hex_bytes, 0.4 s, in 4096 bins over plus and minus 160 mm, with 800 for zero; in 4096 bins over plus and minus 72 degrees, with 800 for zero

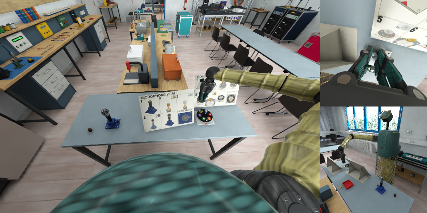R 346 630 623, 0 100 1, 100 0 5, 17. Base. Head -10 50. Camera 1656, 0 77 64, 100 0 0

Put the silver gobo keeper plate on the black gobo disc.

5169189917FE8027DEFEF800800800800800
